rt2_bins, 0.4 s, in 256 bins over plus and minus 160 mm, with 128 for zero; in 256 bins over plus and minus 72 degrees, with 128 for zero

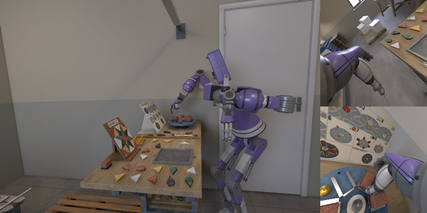R 356 -446 137, -1 0 -100, 50 -87 -1, 66, tips 15 6 124, 24 87 125, 7 87 125, -10 40 66. L 415 423 158, 0 0 -100, -64 -77 0, 96, tips 15 12 123, 21 -106 124, 4 -106 125, -13 -107 122. Base. Camera 1044 1265 480, -30 -94 -15, -95 31 -5

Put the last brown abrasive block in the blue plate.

0 128 128 128 128 128 128 78 128 128 128 128 128 128 128 128 128 128 128 128 128 128 128 128 128 128 0 128 128 128 128 128 128 128 128 128 128 128 128 130 133 128
